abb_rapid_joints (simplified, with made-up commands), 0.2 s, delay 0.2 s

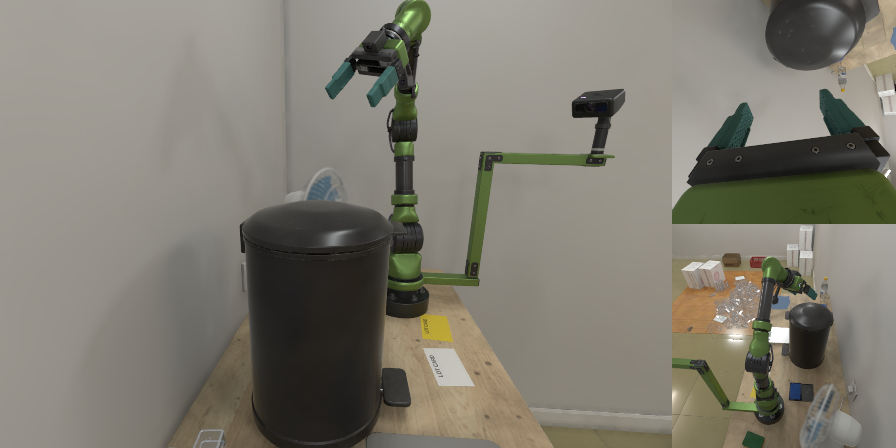R joints -11 -15 -15 66 -71 113 -20, 269 -162 579, 45 -53 -72, 62 76 -18, 94. Camera 945 -150 503, -96 -5 -26, -6 100 2
MoveAbsJ [-11.0,-15.1,-15.0,66.3,-70.8,113.5,-19.6], v10, fine, tool0;
g_MoveTo 94.0;

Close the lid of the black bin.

Stop;
